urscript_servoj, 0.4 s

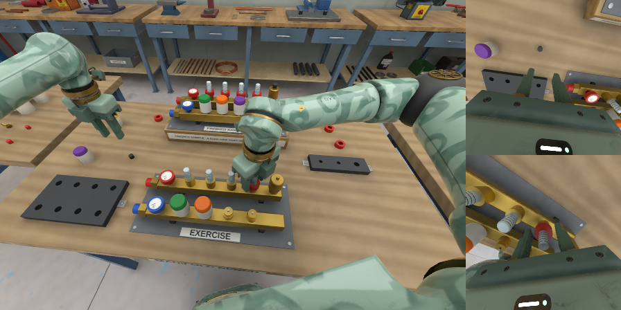R joints 92 39 -96 124 -129 102 28, 371 -132 966, 0 0 -100, 43 -90 0, 45. L joints 91 31 -80 67 122 -118 -128, 594 235 1024, 1 1 -100, -40 -92 -1, 37. Torso joints 349. Base. Head -14 50. Camera 137 -18 1381, 62 -15 -77, -24 -97 0
servoj([1.6083, 0.6786, -1.6792, 2.1615, -2.2559, 1.7813, 0.4931]) # right
rq_move(151) # right
servoj([1.5929, 0.5377, -1.3876, 1.1748, 2.1247, -2.0532, -2.2400]) # left
rq_move(170) # left
set_torso([0.349])
set_base([0.000, 0.000, 0.0000])
set_head([-0.2406, 0.8714])

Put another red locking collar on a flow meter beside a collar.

servoj([1.6971, 0.7094, -1.6292, 2.1829, -2.1718, 1.8490, 0.4434]) # right
servoj([1.5931, 0.5378, -1.3879, 1.1758, 2.1248, -2.0533, -2.2390]) # left
set_base([0.000, 0.000, 0.0001])
